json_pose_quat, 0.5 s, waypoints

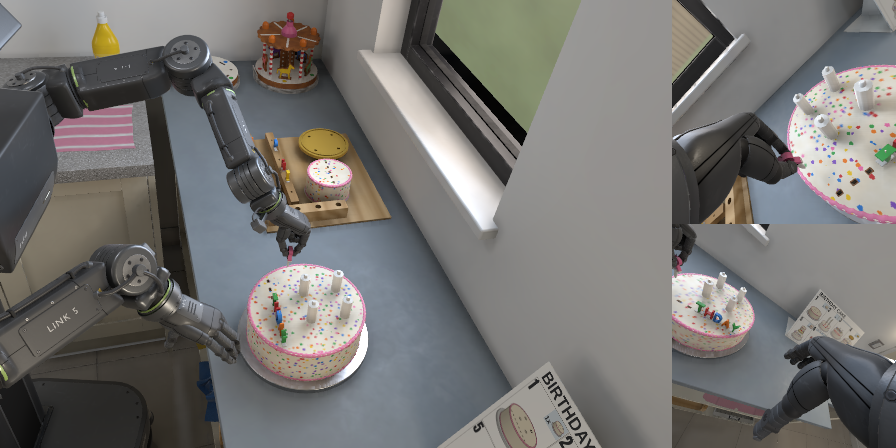R 462 -260 1132, 0 0 -100, 100 0 0, 81, tips 13 -10 103, 18 89 104, 3 90 105, -11 90 102, -24 88 86. L 596 52 1038, -5 -4 -100, -97 -22 6, 0, tips 13 -30 104, 14 -46 105, 5 -37 56, -8 -34 50, -18 -34 46. Base. Camera 564 -818 1909, 10 74 -67, 99 -2 12
{"right": {"position": [0.462, -0.260, 1.132], "rotation": [0.000, -0.708, -0.707, -0.001], "gripper": 0.081, "thumb": [0.013, -0.010, 0.103], "index": [0.018, 0.089, 0.104], "middle": [0.003, 0.090, 0.105], "ring": [-0.011, 0.090, 0.102], "little": [-0.024, 0.088, 0.086]}, "left": {"position": [0.596, 0.052, 1.038], "rotation": [0.032, 0.782, -0.622, -0.009], "gripper": 0.000, "thumb": [0.013, -0.030, 0.104], "index": [0.014, -0.046, 0.105], "middle": [0.005, -0.037, 0.056], "ring": [-0.008, -0.034, 0.050], "little": [-0.018, -0.034, 0.046]}, "base": [0.000, 0.000, 0.000]}

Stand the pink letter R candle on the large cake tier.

{"right": {"rotation": [0.000, -0.707, -0.707, 0.001]}, "left": {"position": [0.568, -0.026, 1.031], "rotation": [-0.015, 0.787, -0.616, 0.014], "thumb": [0.014, -0.036, 0.103], "index": [0.014, -0.040, 0.103], "ring": [-0.008, -0.034, 0.051], "little": [-0.017, -0.034, 0.046]}}
